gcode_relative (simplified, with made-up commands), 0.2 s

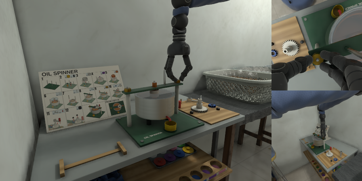R 712 -226 207, 0 0 -100, 69 72 0, 15, tips 0 -20 176, 15 17 178, -15 18 177. Base. Camera 348 505 353, 65 -72 -25, -75 -66 -4

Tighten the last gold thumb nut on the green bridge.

G91 G1 X0.1 Y0.7 Z-0.2 A0.0 B0.1 C-20.9 S0.6
